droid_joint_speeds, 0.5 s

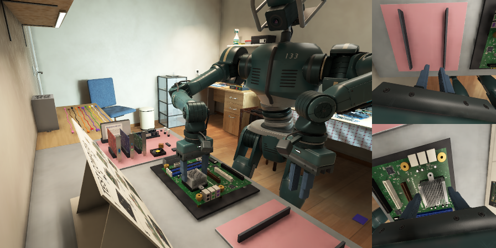R joints 67 17 -75 75 -112 91 -18, 517 -67 73, 0 1 -100, 96 -29 -1, 68. L joints 107 43 -123 98 -80 68 18, 476 228 131, -1 1 -100, -52 -85 0, 24. Torso joints 419. Base. Camera 1000 319 443, -71 -63 -31, -66 75 1

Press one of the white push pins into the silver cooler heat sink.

[0.08, 0.34, 0.11, 0.50, 0.16, 0.22, 0.13, 0.77, 0.00, 0.00, 0.00, 0.00, 0.00, 0.00, 0.00, 0.78, 0.000, 0.000, 0.000, 0.000]
